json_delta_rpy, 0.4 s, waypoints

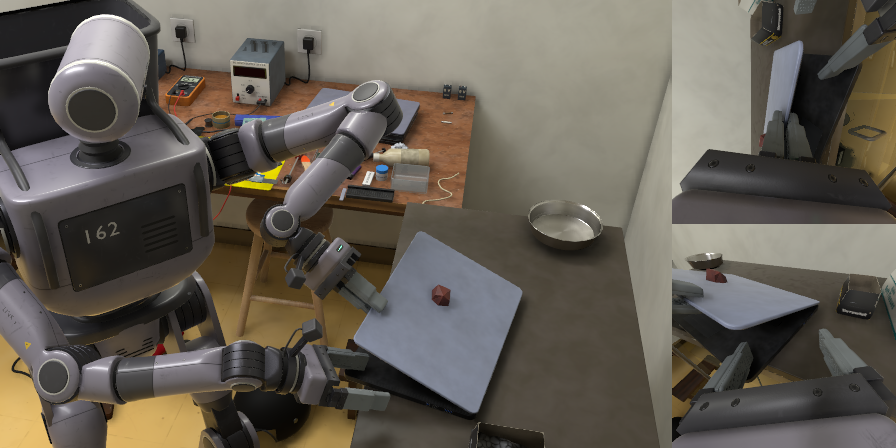R 561 218 39, 33 87 -36, 94 -30 15, 94. L 470 294 92, 74 44 -51, -43 -27 -86, 9. Camera 1239 -305 943, -68 46 -58, 55 83 1

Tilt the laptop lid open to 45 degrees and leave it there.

{"right": {"position": {"x": 0.3, "y": 1.0, "z": -7.3}, "rotation": {"roll": -1.1, "pitch": -0.5, "yaw": -0.1}}, "left": {"position": {"x": 14.4, "y": 8.5, "z": 30.0}, "rotation": {"roll": -3.3, "pitch": 4.3, "yaw": -0.1}, "grip": 0.07}}
